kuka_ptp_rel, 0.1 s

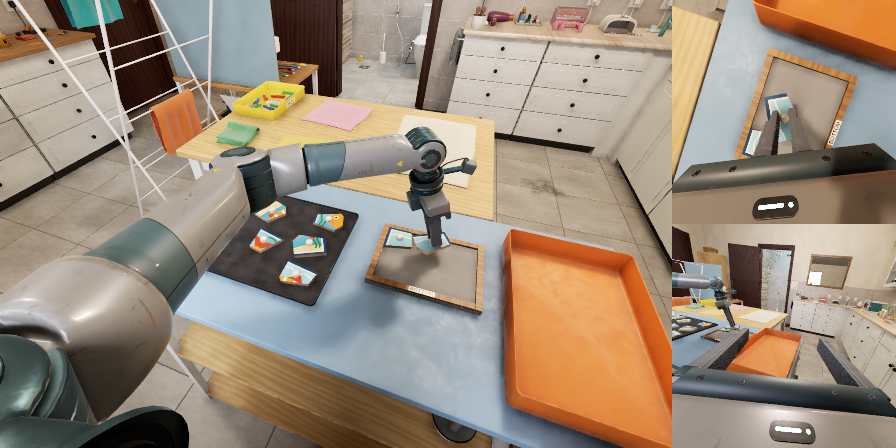R joints -44 24 66 141 112 -48 138, 339 -450 272, 93 36 -7, 36 -93 -3, 128. L joints 75 23 -78 79 -103 76 -3, 728 57 83, 15 -25 -96, -84 -54 1, 18. Torso joints 706. Base. Head 26 43. Camera 128 35 637, 66 32 -68, 44 -90 0

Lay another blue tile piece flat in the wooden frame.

L: PTP_REL {A1 0.23, A2 -3.17, A3 0.15, A4 -5.99, A5 1.85, A6 0.38, A7 -8.58}
L: GRIP(0.0)
